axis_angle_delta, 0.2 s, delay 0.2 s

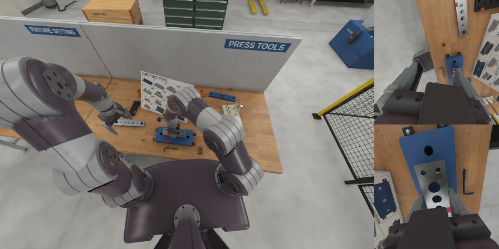R 408 52 74, 1 0 -100, -98 22 -1, 56. L 358 297 312, 1 0 -100, 82 -58 0, 94. Base. Camera 10 -4 863, 50 -5 -86, -9 -100 0

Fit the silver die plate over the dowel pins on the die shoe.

right position: 0.0 0.0 -2.6; rotation: 0.54 -0.57 0.62 0.1; gripper: 4.6
left position: 0.0 0.0 0.0; rotation: 0.40 -0.90 -0.16 0.1
base: 0.0 0.0 0.0
